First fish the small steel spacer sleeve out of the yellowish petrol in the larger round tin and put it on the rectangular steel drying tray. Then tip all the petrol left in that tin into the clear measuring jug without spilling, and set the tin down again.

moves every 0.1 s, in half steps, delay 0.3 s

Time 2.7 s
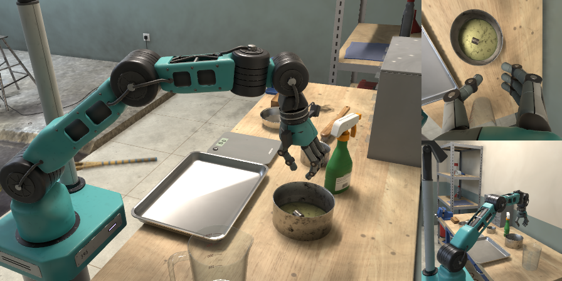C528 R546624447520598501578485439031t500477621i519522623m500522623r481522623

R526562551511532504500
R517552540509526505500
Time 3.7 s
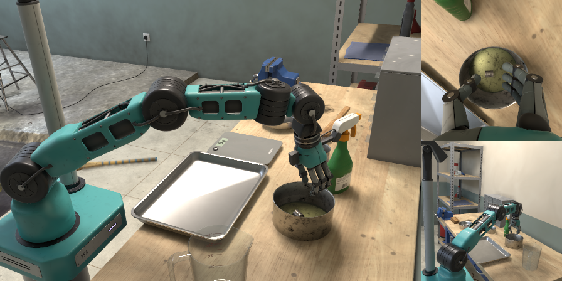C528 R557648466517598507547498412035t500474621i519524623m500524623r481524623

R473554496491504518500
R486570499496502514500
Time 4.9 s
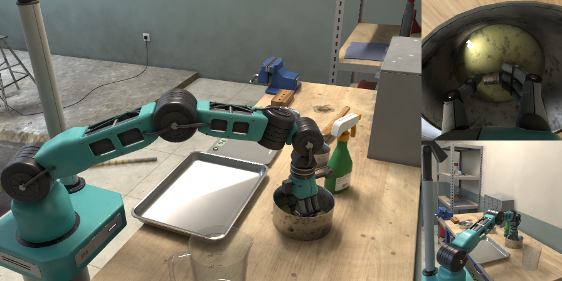C528 R550671465500600500544500410031t500476621i519522623m500522623r481522623

Rt500504500i500495500m500495500r500495500
Rt500499500i500495500m500501500r500496500
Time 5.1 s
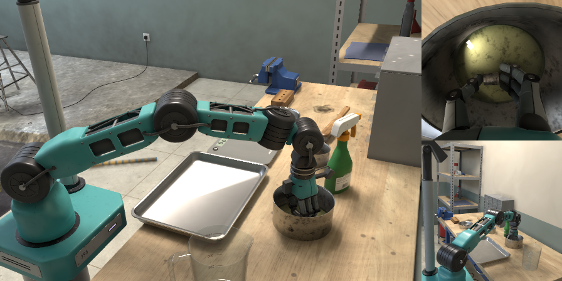C528 R550671465500600500544500410025t500479621i519519623m500519623r481519623

Rt500505498i500498499m500497499r500498499
Rt500511496i500496498m500493498r500496498
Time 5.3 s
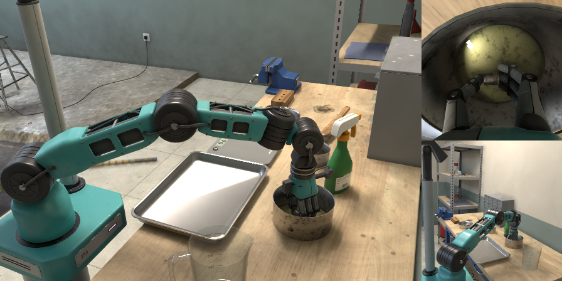C528 R550671465500600500544500410022t500481622i519517623m500518623r481517623

Rt500515495i500495498m500491498r500495498
hold
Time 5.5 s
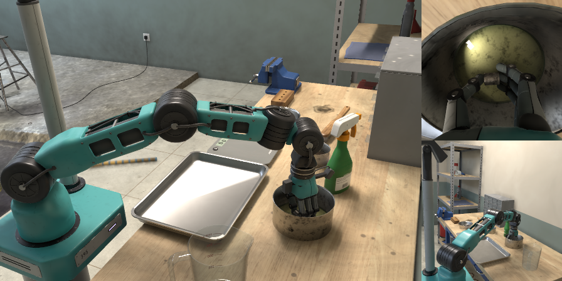C528 R550671465500600500544500410022t500481622i519514623m500517623r481515623

Rm500490497
R500502500i500498500r500498500
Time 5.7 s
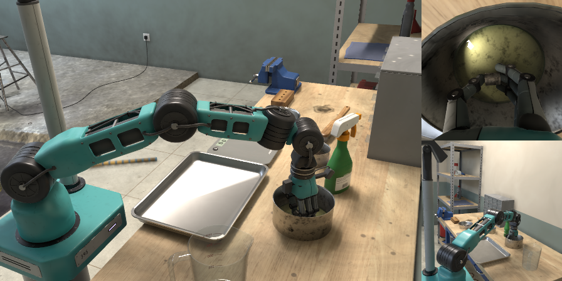C528 R550671465500600500544500410020t500484621i519512622m500518623r481512622

Rm500488497r500498500
R500500500t500510496
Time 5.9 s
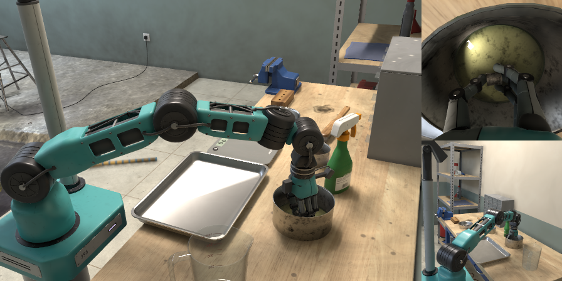C528 R550670465500600500544500410019t500486620i519509621m500519624r481510621

R500492500
R500478500500500497500
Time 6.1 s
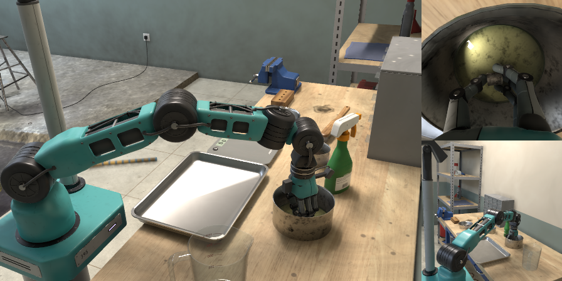C528 R550670465500600500544500410019t500487620i519509621m500520624r481509621

R497458500499500496500t500510496i500499500m500486496r500499500
R496440501499500496500
